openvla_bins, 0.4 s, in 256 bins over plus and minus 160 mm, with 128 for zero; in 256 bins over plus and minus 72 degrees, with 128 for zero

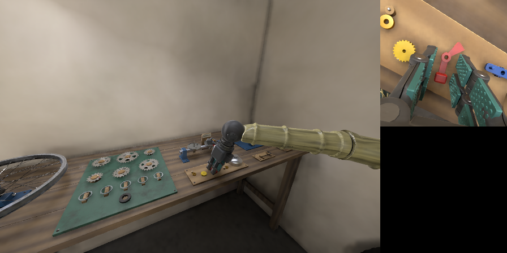R 119 202 629, -21 79 57, 79 -21 58, 30. Base. Head -12 19. Camera 437, 0 -94 -33

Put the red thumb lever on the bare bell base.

128 128 128 128 128 128 69 128 128 128 128 128
